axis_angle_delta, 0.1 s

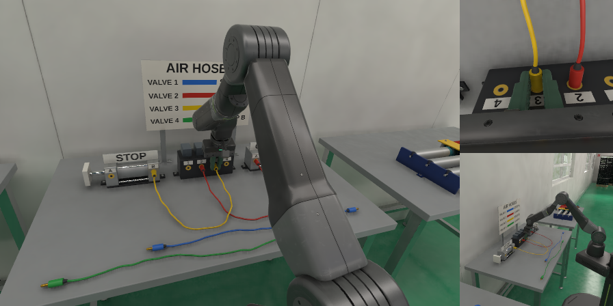R 661 301 906, 23 12 -97, -47 88 0, 14. Base. Camera -175 147 1423, 87 11 -47, 16 -98 7

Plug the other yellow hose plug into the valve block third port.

position: -0.1 0.0 0.1; rotation: -0.93 0.20 -0.31 0.2; gripper: 3.2
base: 0.0 0.0 0.0
